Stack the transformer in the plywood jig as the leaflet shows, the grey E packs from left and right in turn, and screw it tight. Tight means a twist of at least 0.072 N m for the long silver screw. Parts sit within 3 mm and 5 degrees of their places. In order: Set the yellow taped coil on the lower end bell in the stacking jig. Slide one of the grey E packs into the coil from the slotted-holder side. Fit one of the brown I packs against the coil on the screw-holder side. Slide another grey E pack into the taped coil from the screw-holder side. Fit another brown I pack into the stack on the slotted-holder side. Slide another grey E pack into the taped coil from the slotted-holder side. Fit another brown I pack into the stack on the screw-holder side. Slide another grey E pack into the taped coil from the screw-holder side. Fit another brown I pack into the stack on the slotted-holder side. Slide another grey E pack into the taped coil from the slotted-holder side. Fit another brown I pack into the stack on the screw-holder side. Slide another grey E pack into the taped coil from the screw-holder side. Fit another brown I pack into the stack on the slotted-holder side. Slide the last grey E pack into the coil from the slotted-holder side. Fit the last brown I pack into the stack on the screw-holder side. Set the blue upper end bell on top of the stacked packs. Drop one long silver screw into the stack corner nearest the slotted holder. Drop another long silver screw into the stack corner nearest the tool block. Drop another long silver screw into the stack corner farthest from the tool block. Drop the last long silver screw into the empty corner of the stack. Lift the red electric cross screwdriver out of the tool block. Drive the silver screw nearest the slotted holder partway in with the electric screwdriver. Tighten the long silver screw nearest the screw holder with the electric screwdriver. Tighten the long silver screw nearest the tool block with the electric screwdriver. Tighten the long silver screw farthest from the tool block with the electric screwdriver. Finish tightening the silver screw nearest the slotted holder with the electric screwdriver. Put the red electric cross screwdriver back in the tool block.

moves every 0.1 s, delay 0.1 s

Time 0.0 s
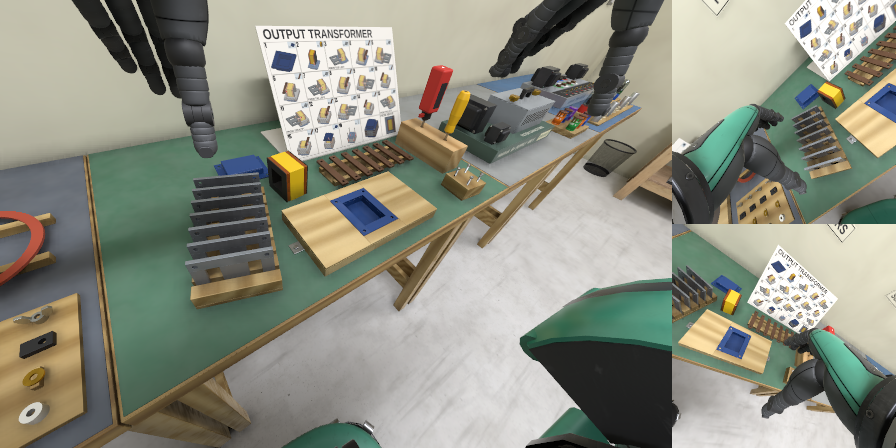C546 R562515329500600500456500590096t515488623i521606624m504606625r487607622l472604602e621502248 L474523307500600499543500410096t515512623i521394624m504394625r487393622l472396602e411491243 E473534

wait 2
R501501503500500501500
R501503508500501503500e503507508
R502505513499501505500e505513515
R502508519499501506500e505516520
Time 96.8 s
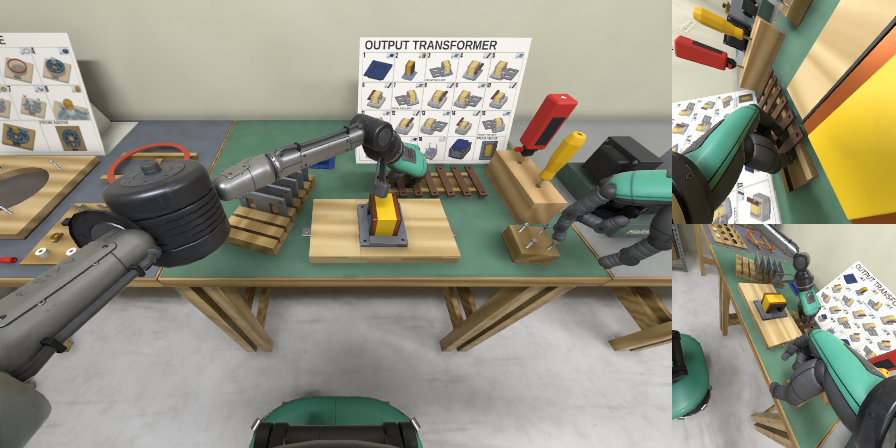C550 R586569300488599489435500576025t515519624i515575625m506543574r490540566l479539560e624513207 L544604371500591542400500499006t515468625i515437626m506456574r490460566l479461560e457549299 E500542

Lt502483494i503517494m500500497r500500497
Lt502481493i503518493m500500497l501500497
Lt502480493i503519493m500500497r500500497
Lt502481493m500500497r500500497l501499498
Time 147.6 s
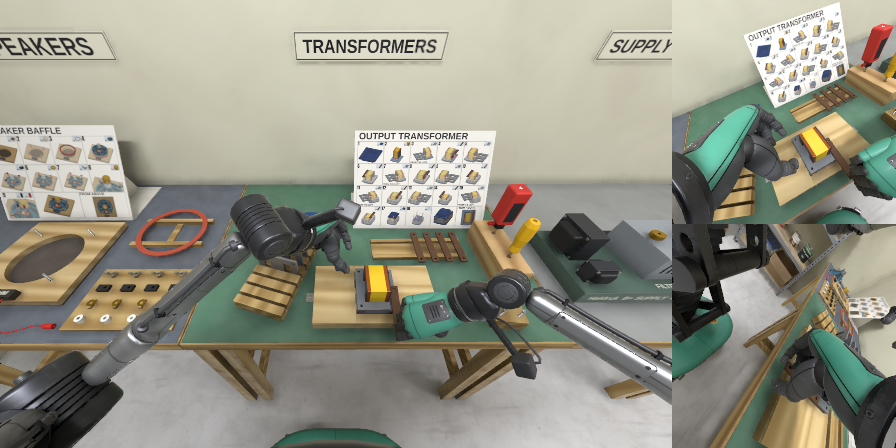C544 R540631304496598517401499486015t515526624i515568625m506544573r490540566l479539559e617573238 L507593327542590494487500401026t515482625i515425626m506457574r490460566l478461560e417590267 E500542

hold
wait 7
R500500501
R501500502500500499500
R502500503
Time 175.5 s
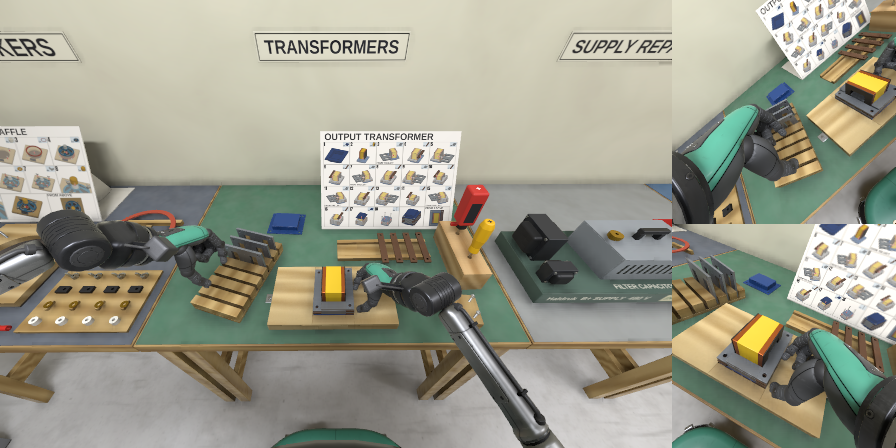C544 R514630327459591496488499599023t515521624i515573625m506543574r490540566l479539559e578603232 L441602326518598496474501403026t515482625i515425626m506457574r490460566l478461560e375552236 E500542

R508489500t500503500i500495500
R509485502501498500500t500503500i500496500
R509484505501495499500t500503500
R509488509503492497500t500500501i500499500
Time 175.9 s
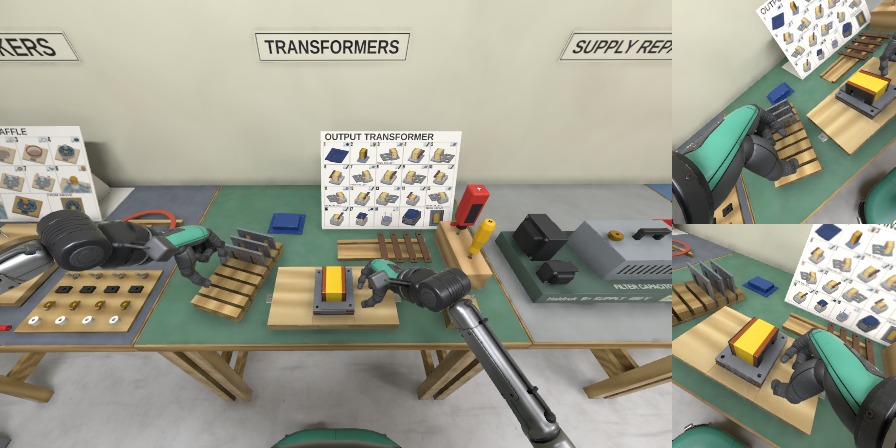C544 R518626327459591496485498599016t515524624i515568625m507543574r490540566l479539559e582601234 L441602326518598496474501403026t515482625i515425626m506457574r490460566l478461560e375552236 E500542

R508492513504488496500t501504500i501494499m500500499
R507498516505485496500t500501500i500499500m499500500
R507502518506484495500t500505499i500496499
R507504518506483495500t499500500i500502500m500500501
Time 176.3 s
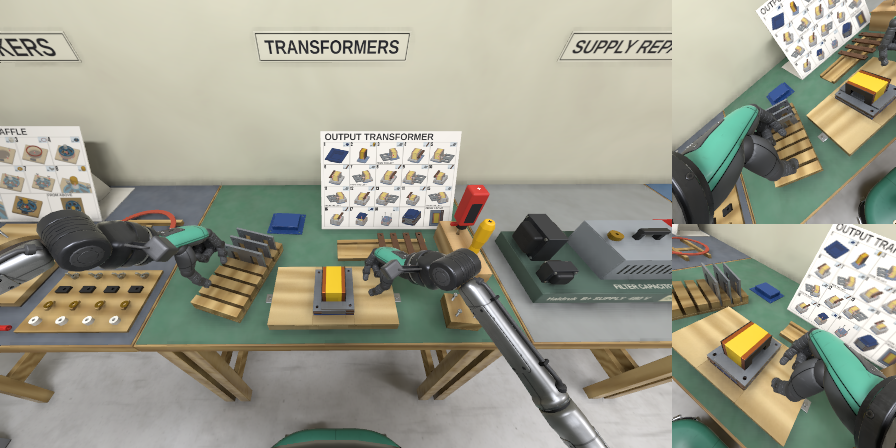C544 R521624333466594494467494594012t515527624i515565625m506543574r490540566l479539559e587598243 L441602326518598496474501403026t515482625i515425626m506457574r490460566l478461560e375552236 E500542

R507504517506483495500t500500501i500502500
R506503517506483495500t500499501
R506503517506483495500
R506503518506483495500
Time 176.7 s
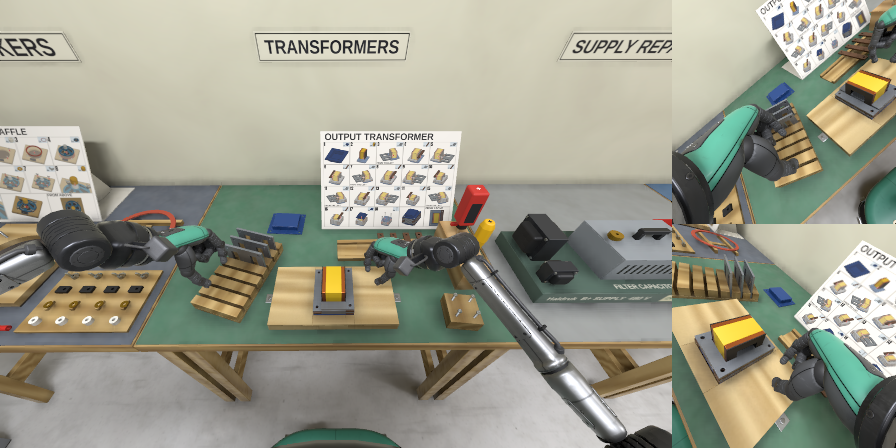C544 R524626341475597495444490582013t515527625i516566625m506543574r490540566l479539559e590594253 L441602326518598496474501403026t515482625i515425626m506457574r490460566l478461560e375552236 E500542

R507504518507483495500
R507504517507483495500
R507503516506483495500
R506503516506483495500
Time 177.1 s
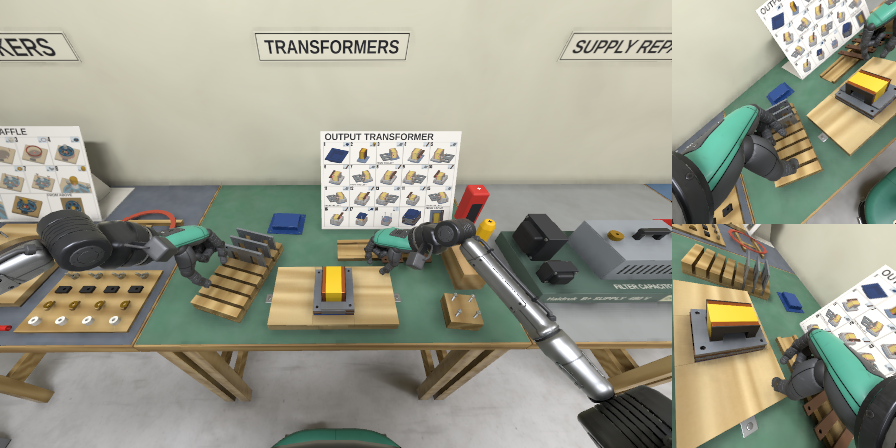C544 R528628348484599499424488564013t515527625i516566625m506543574r490540566l479539559e590590262 L441602326518598496474501403026t515482625i515425626m506457574r490460566l478461560e375552236 E500542

R506504517506483495500
R506504517506483495500
R506503517506483495500
R506504516506483495500
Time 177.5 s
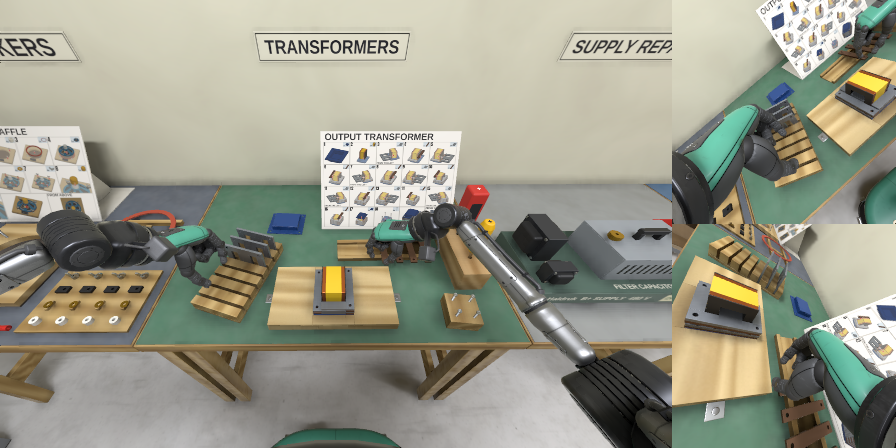C544 R531630356491600504410490542013t515527625i516566625m506543574r490540566l479539559e588587271 L441602326518598496474501403026t515482625i515425626m506457574r490460566l478461560e375552236 E500542

R507504517507483495500
R507504517507483494500
R506503516506483495500
R506503514505485495500
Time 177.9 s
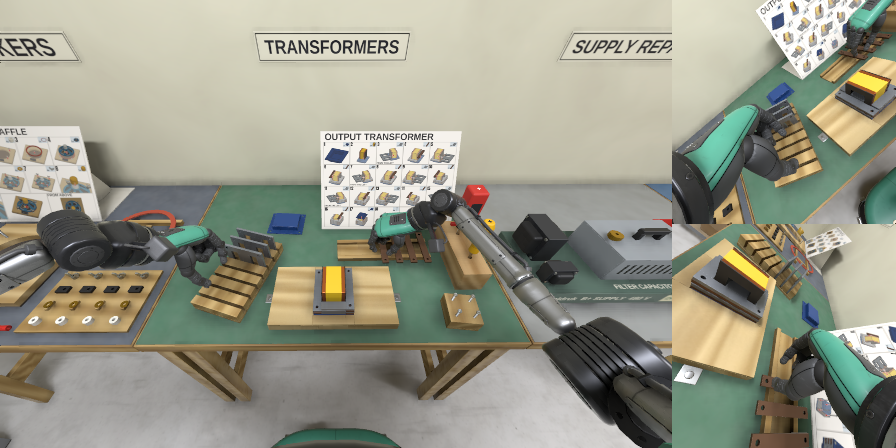C544 R534632364497599512402495517013t515527625i516566625m506543574r490540566l479539559e583582279 L441602326518598496474501403026t515482625i515425626m506457574r490460566l478461560e375552236 E500542

R505502512505487496500
R504501509504491497500
R502501505502495498500
R501501502501498499500
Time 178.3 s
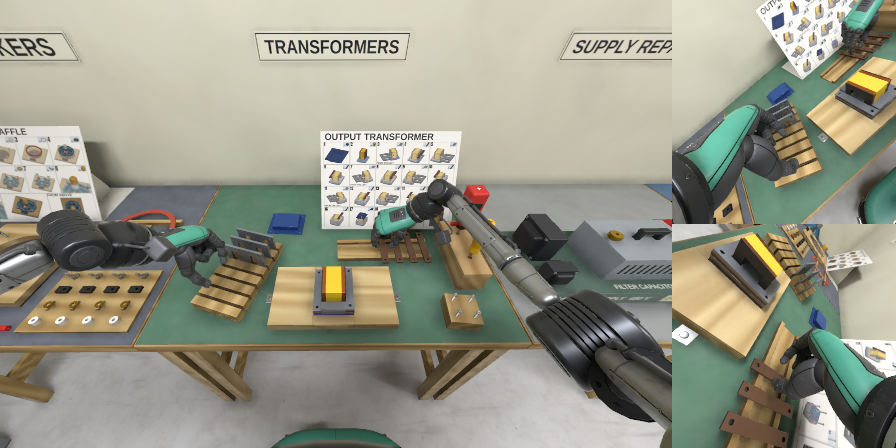C544 R536633369500598518400500500013t515527625i516566625m506543574r490540566l479539559e580578284 L441602326518598496474501403026t515482625i515425626m506457574r490460566l478461560e375552236 E500542

hold
hold
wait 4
R501502500
R501504500
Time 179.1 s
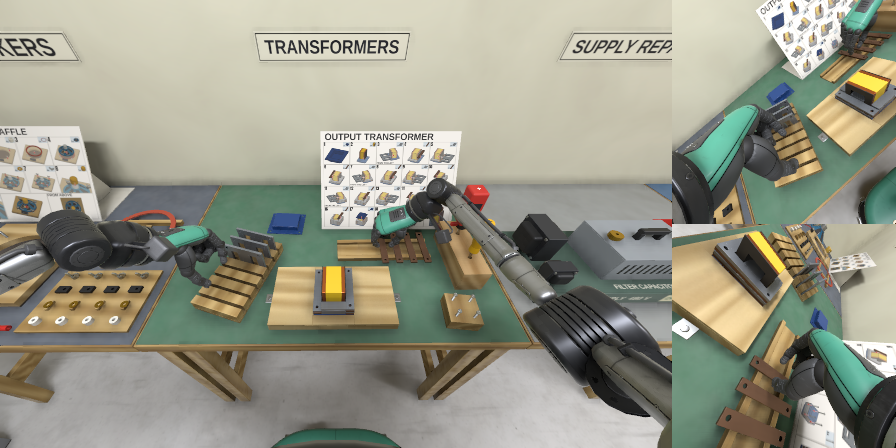C544 R536633369500598518400501499013t515527625i516566625m506543574r490540566l479539559e580578284 L441602326518598496474501403026t515482625i515425626m506457574r490460566l478461560e375552236 E500542

R500508499
R500510499
R500511499
R500509500
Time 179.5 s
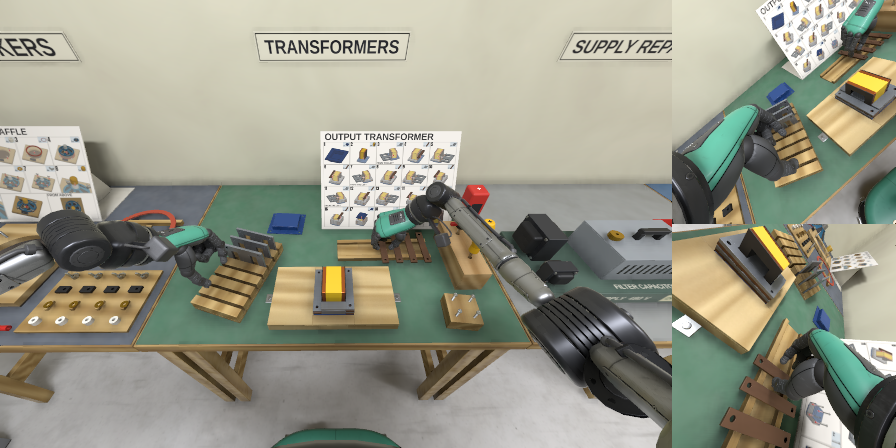C544 R536637369500598518400501499013t515527625i516566625m506543574r490540566l479539559e579579284 L441602326518598496474501403026t515482625i515425626m506457574r490460566l478461560e375552236 E500542

R500506500
R500503500
hold
hold
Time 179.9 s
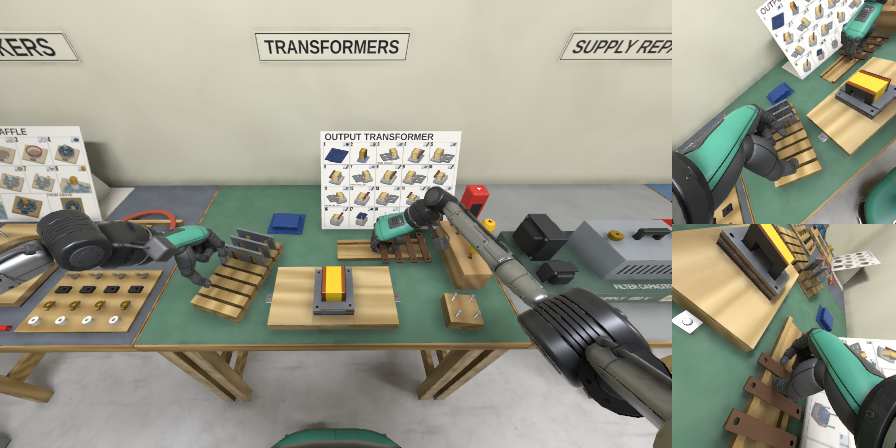C544 R536639369500598518400501499013t515527625i516566625m506543574r490540566l479539559e578579284 L441602326518598496474501403026t515482625i515425626m506457574r490460566l478461560e375552236 E500542

hold
Rt500507499i499497500
hold
Rt500507499i500497500
Rt500504500i500496500
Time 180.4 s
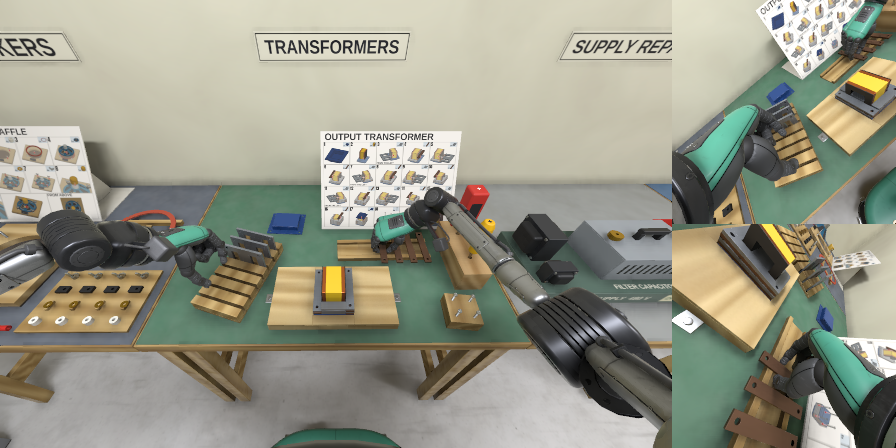C544 R536639369500598518400501499006t515533624i515565625m506543574r490540566l479539559e578579284 L441602326518598496474501403026t515482625i515425626m506457574r490460566l478461560e375552236 E500542

Rt500502499i500497499
Rt501509497i502490497m500500498r500501498l500500499
Rt502517494i503483494m500500497r500500497l500500497
Rt502519493i503482494m500500497
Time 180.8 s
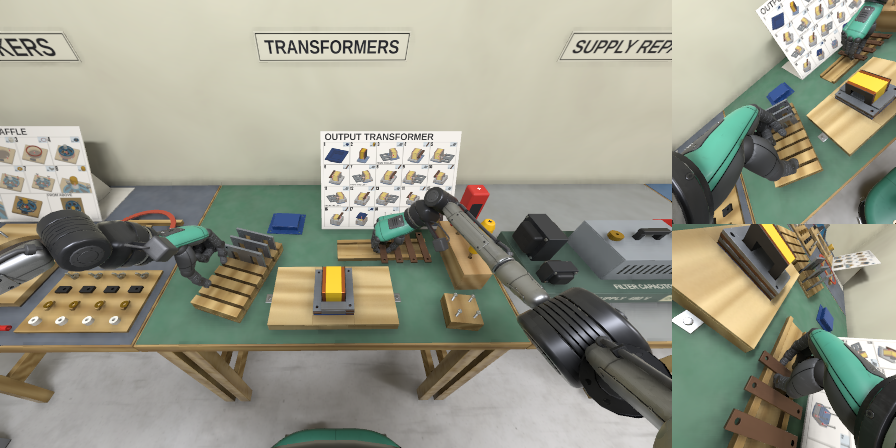C544 R536639369500598518400501499004t515534624i516563625m506544573r491540564l479540558e578579284 L441602326518598496474501403026t515482625i515425626m506457574r490460566l478461560e375552236 E500542

Rm500500497r500500497
Rm500500497r500500497l501501498
Rm500500497l501501498
Rm500500497r500500497l500501498
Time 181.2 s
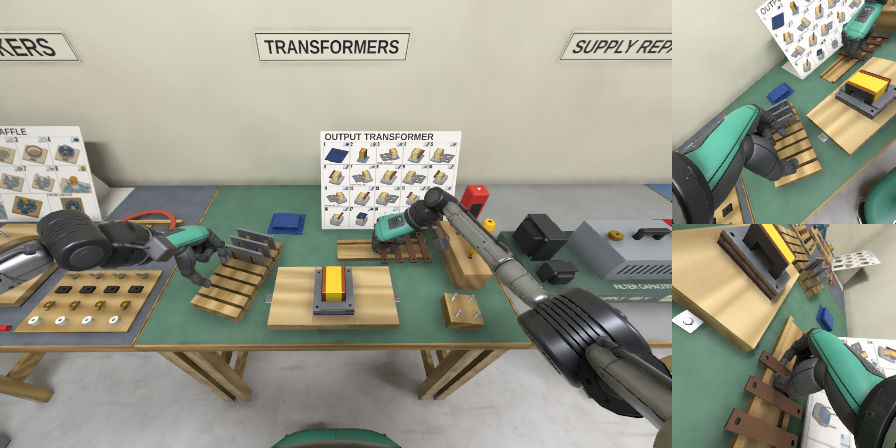C544 R536639369500598518400501499004t515534624i516563625m507544569r491540560l479540555e578579284 L441602326518598496474501403026t515482625i515425626m506457574r490460566l478461560e375552236 E500542

hold
R500498500m500500497r499501497l500500498
R500496500
R500491500m500500497l500501498
R500485500
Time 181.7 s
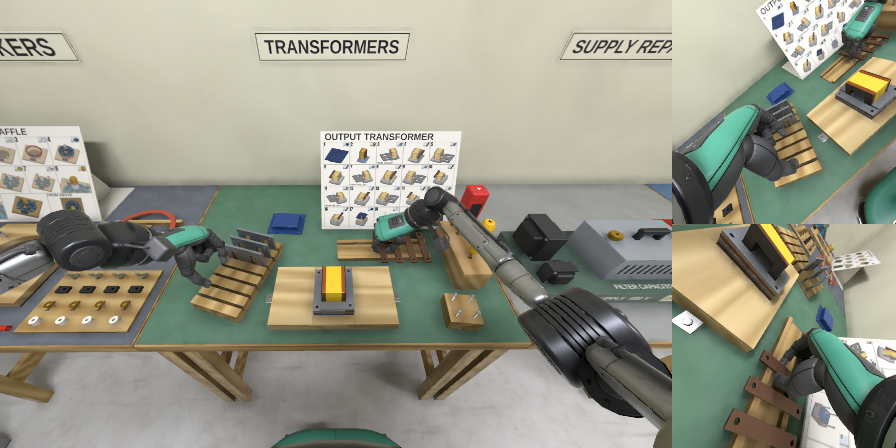C544 R536638369500598518400501499004t515534624i516563625m507544565r490541557l479541553e579579284 L441602326518598496474501403026t515482625i515425626m506457574r490460566l478461560e375552236 E500542

R499478497m500501498r500501499
R496472492501499500500
R492470484501498500500
R487471475502497500500t502517494r500502499l500500499
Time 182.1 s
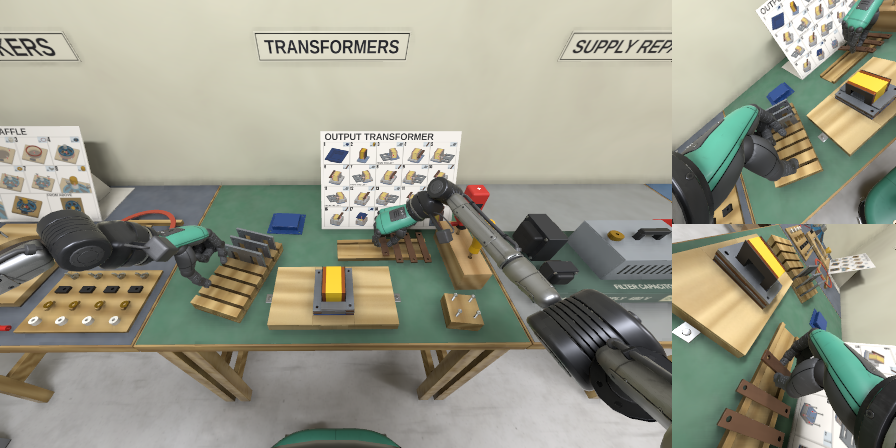C544 R535628366500598519400501498004t515534624i515563625m507545563r490541556l478542552e583579282 L441602326518598496474501403026t515482625i515425626m506457574r490460566l478461560e375552235 E500542

R482473468503496499500
R478474462503495499500
R474476461502494499500
R471478462502493499500
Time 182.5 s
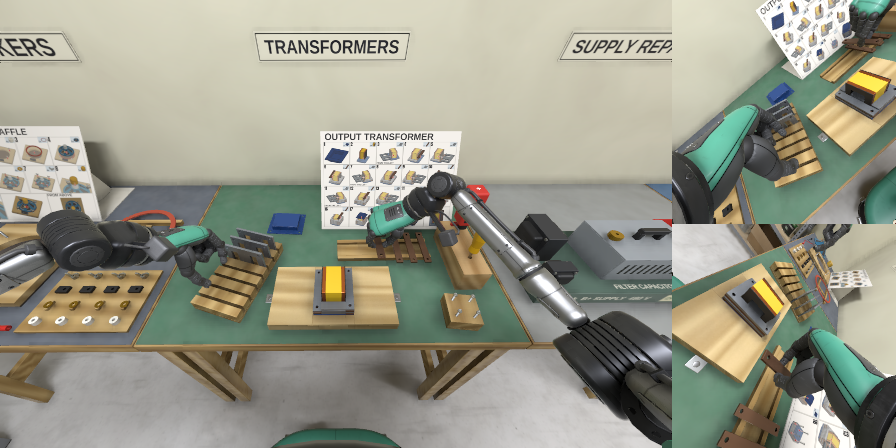C544 R527616352500597524400502492004t515534624i515563625m507545563r490543556l478542551e590582275 L441602326518598496474501403026t515482625i515425626m506457574r490460566l478461560e375552236 E500542

R467479464502493499500
R464481466501494500500
R460485470500494500500
R457489473500494500500
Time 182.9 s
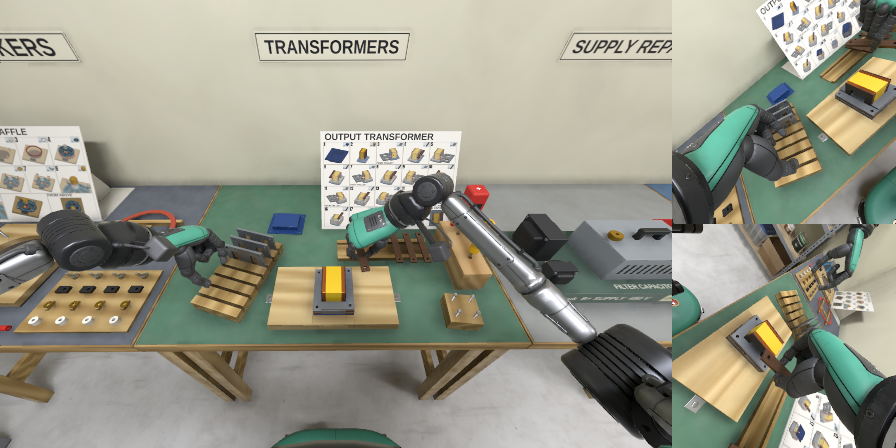C544 R512608337498597526402503482004t515534624i515563625m507545563r490543556l478542551e588584274 L441602326518598496474501403026t515482625i515425626m506457574r490460566l478461560e375552236 E500542

R456496476499496500500
R457505479497499500500
R463514480497503501500
R473523479496508502500
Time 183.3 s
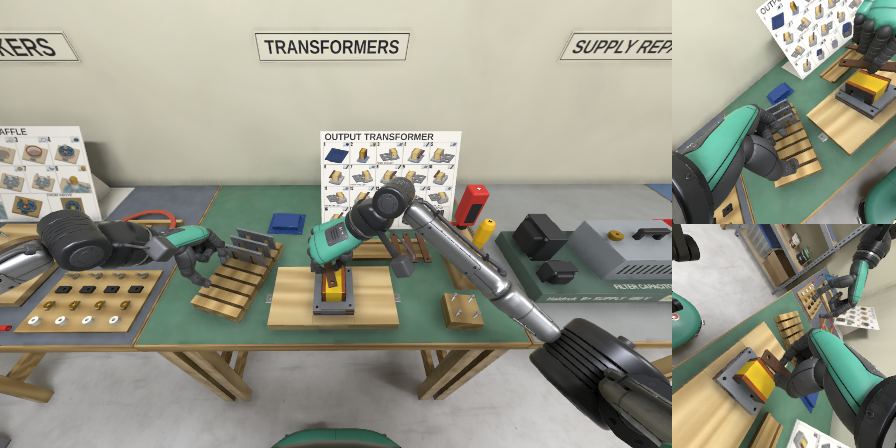C544 R493608327498597524402503478004t515534624i515563625m507545563r490543556l478542551e578587276 L441602326518598496474501403026t515482625i515425626m506457574r490460566l478461560e375552236 E500542

R486527479496511502500
R496527481497513502500
R502522485498511501500
R504514489499507501500
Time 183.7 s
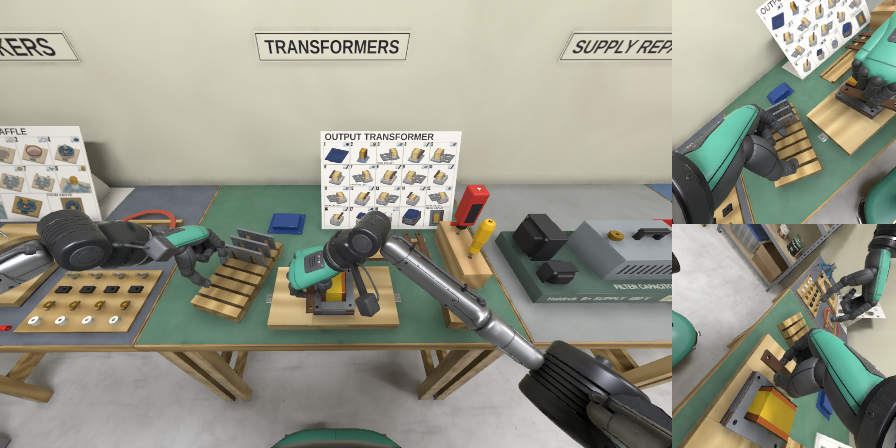C544 R488619319499598519400500495004t515534624i515563625m507545563r490543556l478542551e579593267 L441602326518598496474501403026t515482625i515425626m506457574r490460566l478461560e375552236 E500542

R503507494500504500500
R501502498500502500500
R500500500
hold
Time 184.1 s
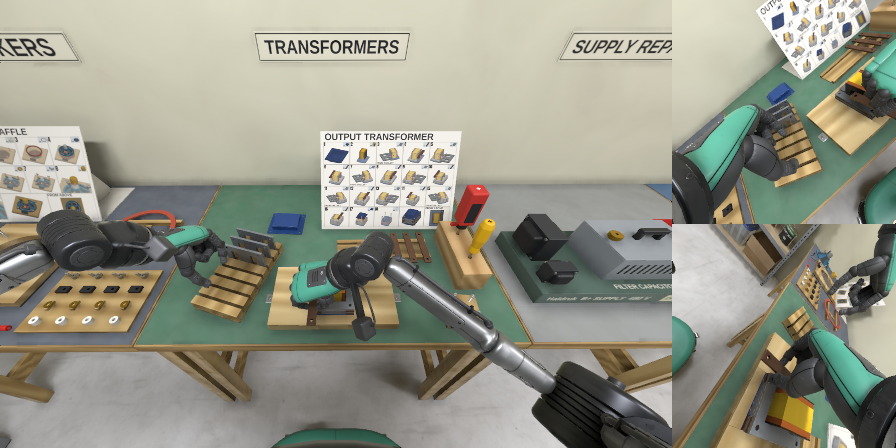C544 R489622316499598518400499500004t515534624i515563625m507545563r490543556l478542551e580594265 L441602326518598496474501403026t515482625i515425626m506457574r490460566l478461560e375552236 E500542

hold
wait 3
R501500500
R501501500500499501500
R502504500500499503500
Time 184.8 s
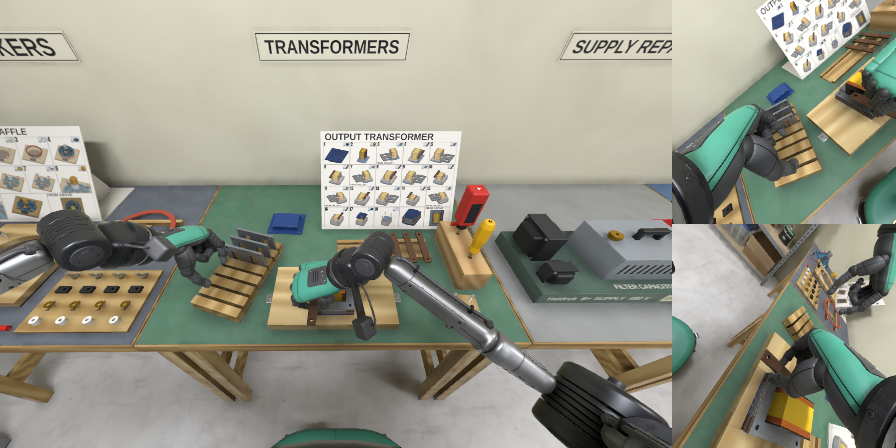C544 R489622316499598518400499499004t515534624i515563625m507545563r490543556l478542551e580594265 L441602326518598496474501403026t515482625i515425626m506457574r490460566l478461560e375552236 E500542

R502505500500498504500
R502507500500498504500
R502509501500499503500
R502511501500499502500
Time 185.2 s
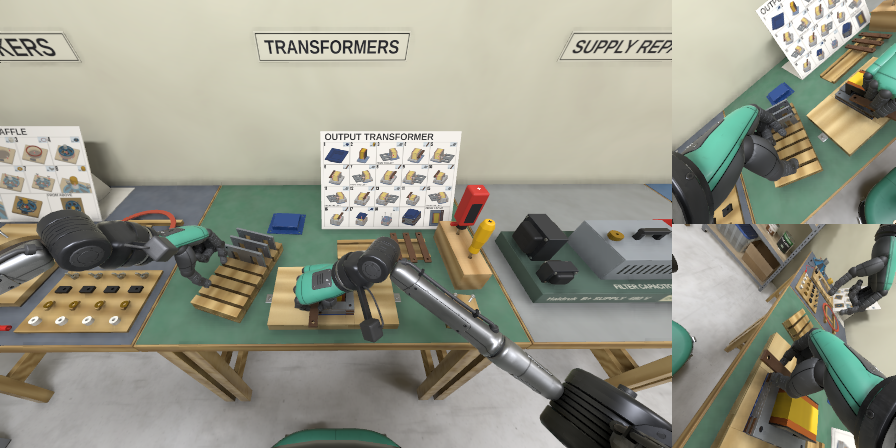C544 R490625317493598518400493497004t515534624i515563625m507545563r490543556l478542551e582594262 L441602326518598496474501403026t515482625i515425626m506457574r490460566l478461560e375552236 E500542

R501511500
R500509499
R500507499
R500504500
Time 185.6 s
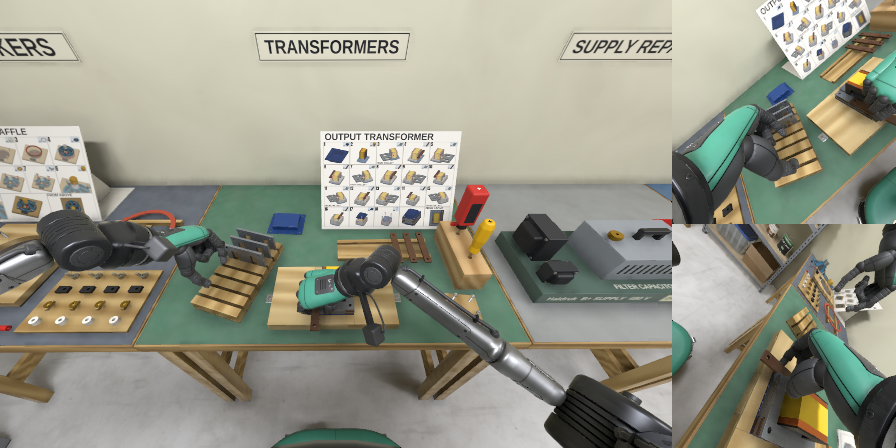C544 R490630317492598518400493496004t515534624i515563625m507545563r490543556l478542551e582595261 L441602326518598496474501403026t515482625i515425626m506457574r490460566l478461560e375552236 E500542

R500502500
hold
hold
hold
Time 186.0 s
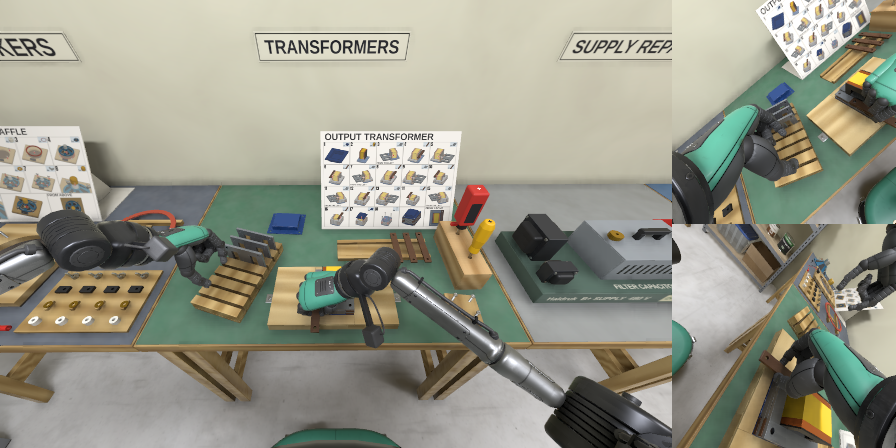C544 R490630317492598518400493496004t515534624i515563625m507545563r490543556l478542551e582595261 L441602326518598496474501403026t515482625i515425626m506457574r490460566l478461560e375552236 E500542

Rt501509497i501491497
Rt501500500i500499500
Rt500499500i500501500
Rt500499500i500502500
Rt500498500i500502500
Rt500498500i500502500
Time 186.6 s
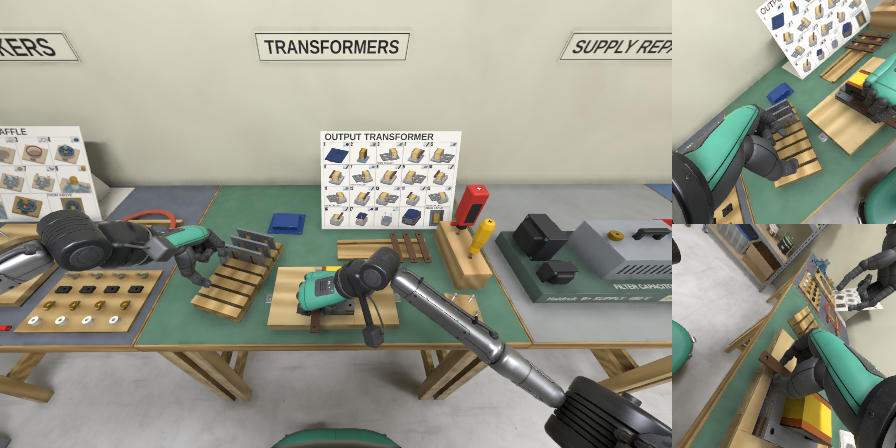C544 R490630317492598518400493496008t515532624i515565625m507545563r490543556l478542551e582595261 L441602326518598496474501403026t515482625i515425626m506457574r490460566l478461560e375552236 E500542

Rt500497500i500502500
Rt500496500i500501500m500499504r500499502l500499501
Rt500496500i500501500m500500506r500498506l501498505
Rm500500506r500498505l501499504
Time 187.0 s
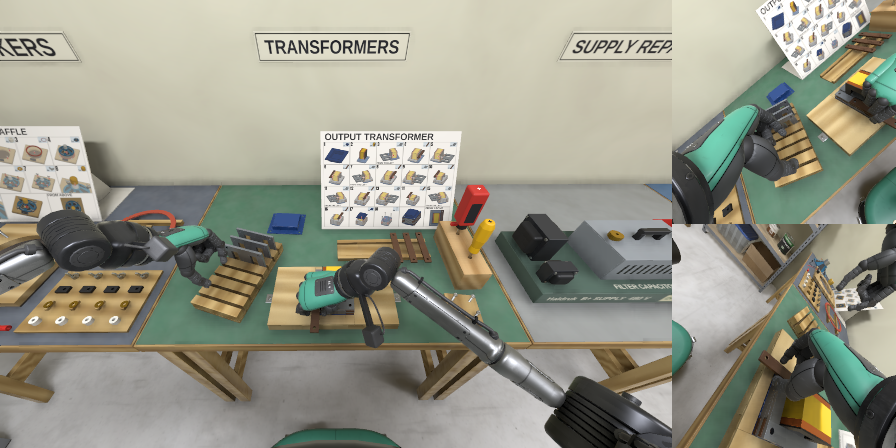C544 R490630317492598518400493496013t515528624i515567625m507544567r490542558l478540552e582595261 L441602326518598496474501403026t515482625i515425626m506457574r490460566l478461560e375552236 E500542

Rm500498504r500497504l500499503
Rm500499504r500498504l501498503
Rm499499503
Rl501499502
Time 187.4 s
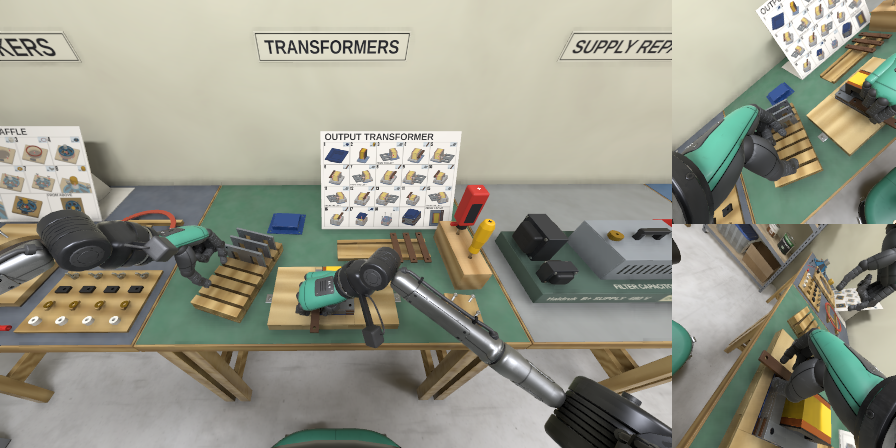C544 R490630317492598518400493496014t515527624i515568625m507543572r490539564l479538557e582595261 L441602326518598496474501403026t515482625i515425626m506457574r490460566l478461560e375552236 E500542

R500498499m500500502r500501501l500500501
R500495497t500499500m500501502r500501501
R501493491500501500500r500501501l500501501
R501493484r500501501
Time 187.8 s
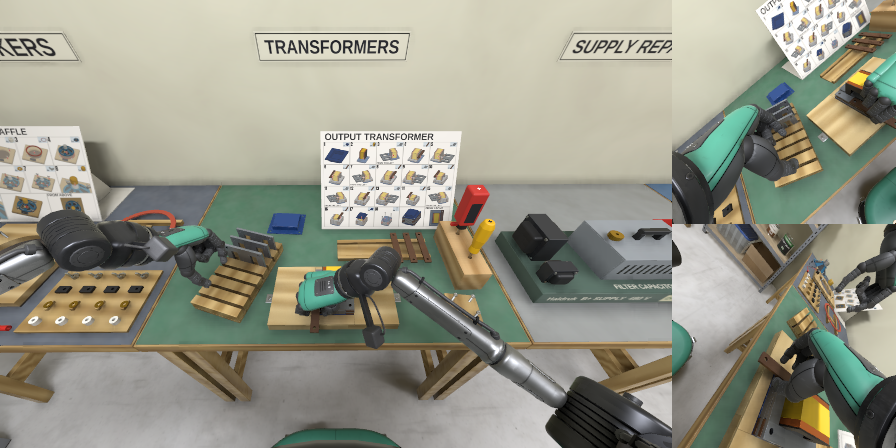C544 R490628315492598518400492497014t515526624i515568625m506543574r490540565l479538558e583595260 L441602326518598496474501403026t515482625i515425626m506457574r490460566l478461560e375552236 E500542

R501495479500502500500r500500501l500501501
R503498476500505499500
R505500478500509497500
R507503482499513496500
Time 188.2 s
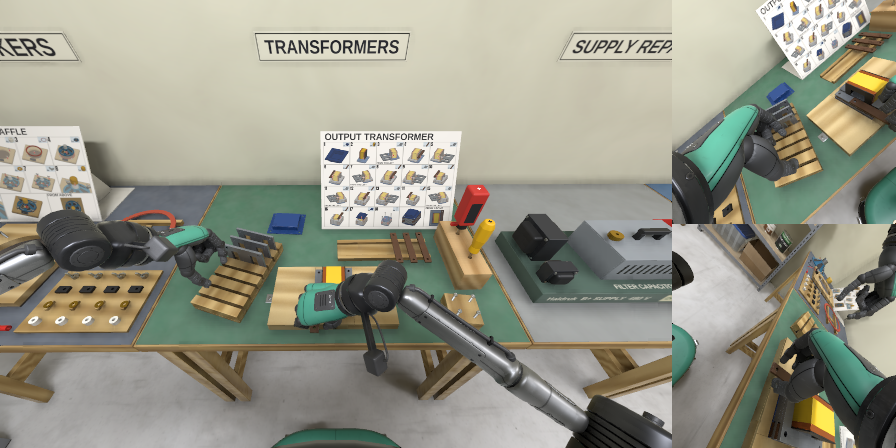C544 R491627306495598519400494504015t515526624i515568625m506543574r490540566l479539559e586596254 L441602326518598496474501403026t515482625i515425626m506457574r490460566l478461560e375552236 E500542

R506504488499513497500
R505505492500511497500
R504505496500507498500
R502505498500503499500
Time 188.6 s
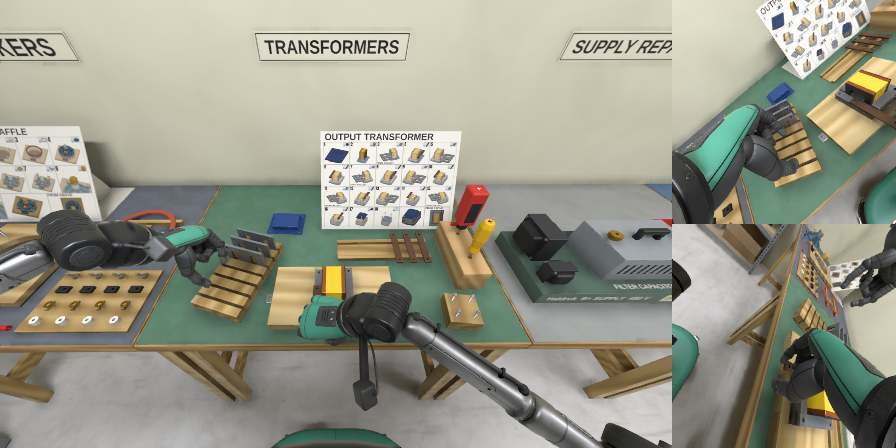C544 R494629302502598518402498520015t515526624i515568625m506543574r490540566l479539559e587597248 L441602326518598496474501403026t515482625i515425626m506457574r490460566l478461560e375552236 E500542

hold
R500501500
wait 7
R500500501
R500500502
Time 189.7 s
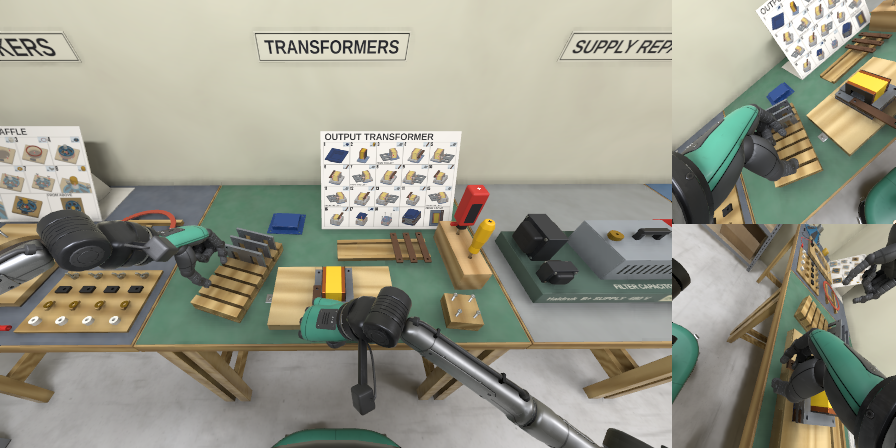C544 R494630302502598518402498521015t515526624i515568625m506543574r490540566l479539559e587597248 L441602326518598496474501403026t515482625i515425626m506457574r490460566l478461560e375552236 E500542

R500499503
R500499504
R500500505
R501500506
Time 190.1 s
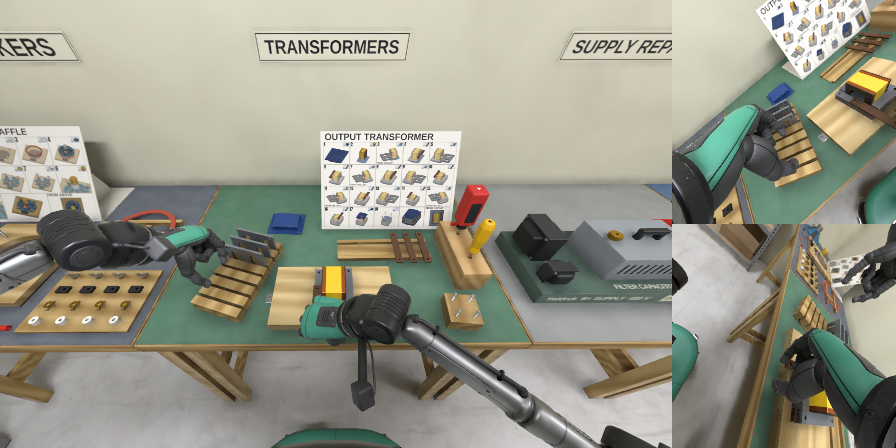C544 R494630303502598518402498521015t515526624i515568625m506543574r490540566l479539559e587597249 L441602326518598496474501403026t515482625i515425626m506457574r490460566l478461560e375552236 E500542

R501500506
R500500506
R500500505
R500500505
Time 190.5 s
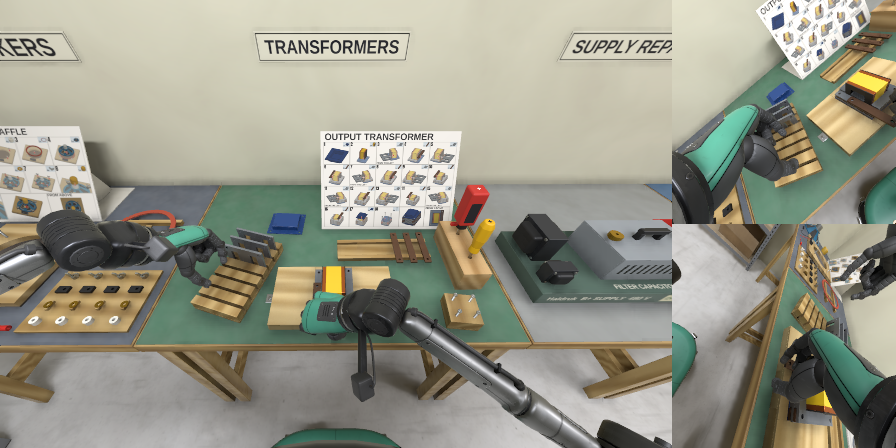C544 R494630306502598518402498521015t515526624i515568625m506543574r490540566l479539559e586597250 L441602326518598496474501403026t515482625i515425626m506457574r490460566l478461560e375552236 E500542

R500500506
R501499506
R501499506
R500500505
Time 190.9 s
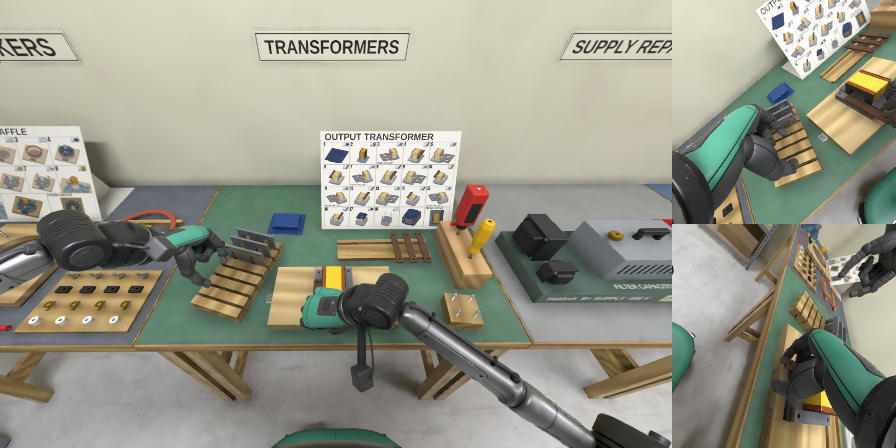C544 R494630308502598518402498521015t515526624i515568625m506543574r490540566l479539559e586597252 L441602326518598496474501403026t515482625i515425626m506457574r490460566l478461560e375552236 E500542

R500500505i499500500
R500500506
R500499506
R500499506
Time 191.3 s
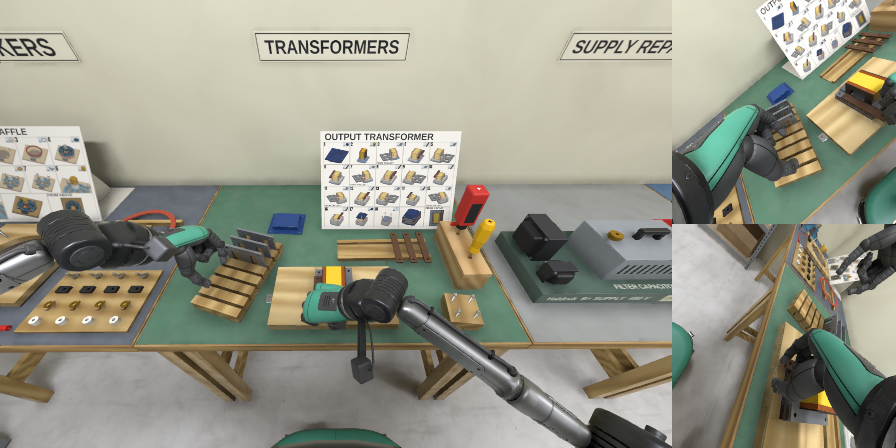C544 R494630311502598518402498521015t515526624i515568625m506543574r490540566l479539559e585597253 L441602326518598496474501403026t515482625i515425626m506457574r490460566l478461560e375552236 E500542

R501500506
R501500505
R500500505
R500499505
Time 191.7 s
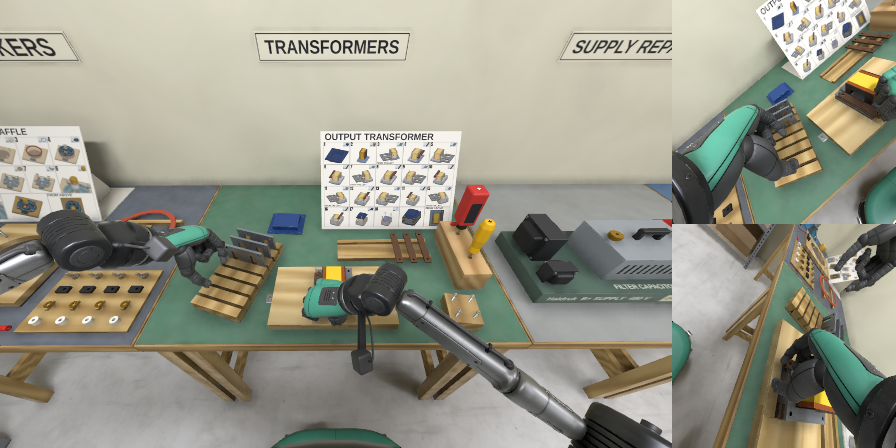C544 R495630313502598518402498521015t515526624i515568625m506543574r490540566l479539559e584597255 L441602326518598496474501403026t515482625i515425626m506457574r490460566l478461560e375552236 E500542

R500499505
R500500504
R500500503
hold
